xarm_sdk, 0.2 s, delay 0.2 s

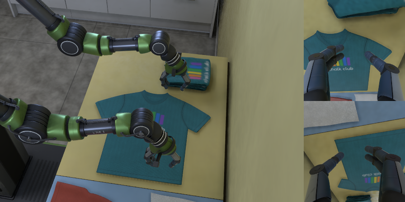R 713 -130 871, 0 0 -100, -100 6 0, 50, tips 0 -34 146, 12 33 146, -12 33 146. L 711 247 871, 0 0 -100, 99 -14 0, 50, tips 0 34 145, 12 -33 147, -12 -33 147. Base. Camera 779 -758 1994, -10 63 -77, 99 17 0
right.set_servo_cartesian([712.7, -129.7, 871.3, 179.8, 0.2, -93.3])
right.set_gripper_position(338)
right.move_thumb(0.0, -34.2, 145.7)
right.move_index(11.5, 33.0, 146.3)
right.move_middle(-11.5, 33.0, 146.3)
left.set_servo_cartesian([711.1, 247.5, 871.4, -179.9, 0.0, 81.7])
left.set_gripper_position(336)
left.move_thumb(0.0, 34.0, 145.4)
left.move_index(11.5, -32.9, 146.7)
left.move_middle(-11.5, -32.9, 146.7)
base.move(0.0, 0.0, 0.0)

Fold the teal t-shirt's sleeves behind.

right.set_servo_cartesian([712.8, -129.5, 826.0, 179.8, 0.2, -93.3])
right.set_gripper_position(342)
right.move_thumb(0.0, -34.5, 145.7)
right.move_index(11.5, 33.1, 146.2)
right.move_middle(-11.5, 33.1, 146.2)
left.set_servo_cartesian([711.2, 247.7, 826.6, -179.9, 0.0, 81.7])
left.move_thumb(0.0, 33.7, 145.4)
left.move_index(11.5, -32.7, 146.7)
left.move_middle(-11.5, -32.7, 146.7)
